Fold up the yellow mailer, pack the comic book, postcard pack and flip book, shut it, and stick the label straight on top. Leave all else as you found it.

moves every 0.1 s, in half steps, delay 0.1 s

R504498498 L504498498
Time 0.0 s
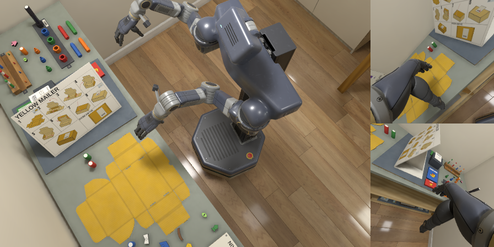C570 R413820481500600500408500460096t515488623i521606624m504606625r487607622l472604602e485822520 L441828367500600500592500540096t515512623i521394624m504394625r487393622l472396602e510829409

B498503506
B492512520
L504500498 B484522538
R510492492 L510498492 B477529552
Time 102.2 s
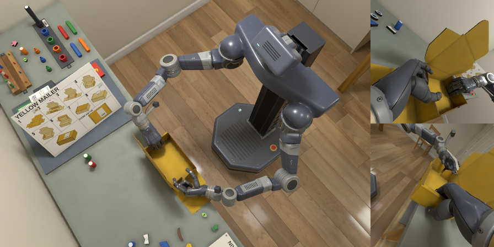C570 R446866360508599489560486421007t516537623i521559624m504560624r488561621l473561609e463831448 L476854316441511580580496559038t516490625i517416626m506456573r490459565l479460559e599868312

R492496490490500512500t500500499i500501500m500502500r500501500l499502500
R492492492482500522500t499500499i500501500l499502500e498504526
R496488494478500528500m500501500e501506542
R498488498476500530500t499500499i500501500r500501500l500502500
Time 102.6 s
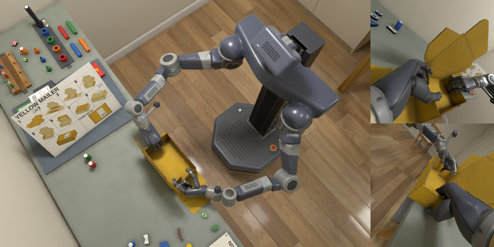C570 R443865358497598480562486423010t516536622i521561624m504562624r488562621l472564609e463831450 L476854315441511580580496559038t516490625i517416626m506456573r490459565l479460559e600869312

R498490498476500528500i500501500
R496492496476502528500
R494494494476502530500
R492494494476500530500t500501500m500499500r500499500l500499500
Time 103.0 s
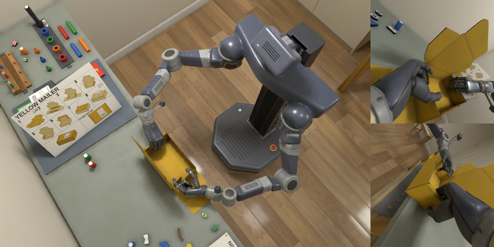C570 R442863356475590464564488424011t515536622i521562624m504562624r488563621l472565609e464836460 L476854315441511580580496559038t516490625i516416626m506456573r490459565l479460559e600869312

R492494494476498528500i500499500e512526526
R492496494478500528500t500494503i500503501m500503502r499502501l500502500
R492498494478500528500
R494502494480500524500t500494502i500502500r499501501l500501500
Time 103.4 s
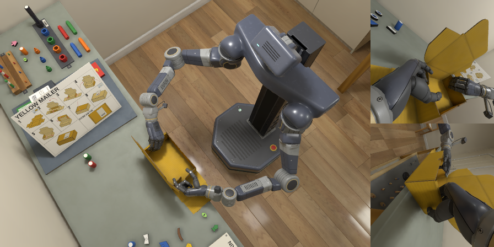C570 R439862354457575450567490427014t515533623i521563625m504563625r488563621l472565609e467842466 L476854315441511580580496559038t516490625i516416626m506456573r490459565l479460559e600868312

R496510496488500516500t500503500i500497500m500499500l500499500
R500520500t500501500i499500500m500499500r500498500l500498500
R502522500t500505499i500499500
R502522500500500500500t500499500
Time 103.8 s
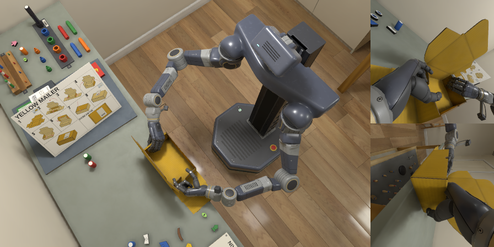C570 R438864353450566445568491427016t515532624i521563625m504563625r487563622l472565609e471848468 L476854315441511580580496559038t516490625i516416626m506456573r490459565l479460559e600868312

R500528500i500499500m500498500
R498534502
R498532502m500499500
R496532502
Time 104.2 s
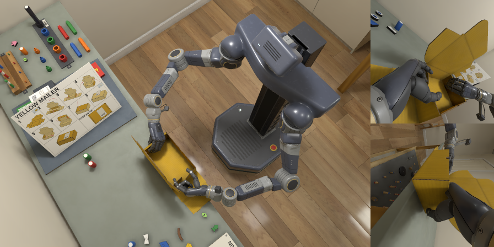C570 R438865353451568445567490427015t515532624i521562625m504562625r487563622l472565609e471849468 L476854315441511580580496560038t516489625i516415626m506456573r490459565l479460559e599868312

R496528502
R496522502e506512506
R496510500e504506508
R496502502
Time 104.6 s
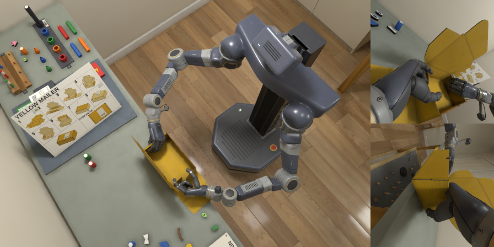C570 R438865353452569446567490427015t515532624i521562625m504562625r487563622l472565609e470848468 L476854315441510580580496559038t516489625i516415626m506456573r490459565l479460559e599869312

R496500502
hold
hold
hold
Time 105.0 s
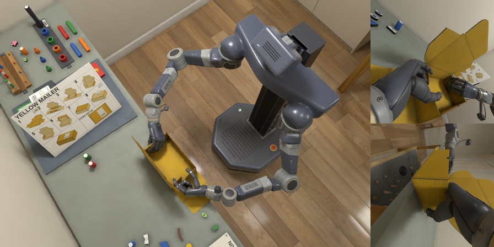C570 R438864353450567445568491427015t515532624i521562625m504562625r487563622l472565609e470848468 L476854315441511580580496559038t516490625i516416626m506456573r490459565l479460559e599869312

R496504498498498502500i500501500m500501500r500501500l500501500 L500498502
R494504496498496502500t500498500i500502500m500502500r500502500 L500488502
R492502496498494502500 L502472500500502498500
R494502496498494500500t500498500i500502500m500502500r500502500l500502500 L506456496498500498500t500501500m500500502r500501501l500501501
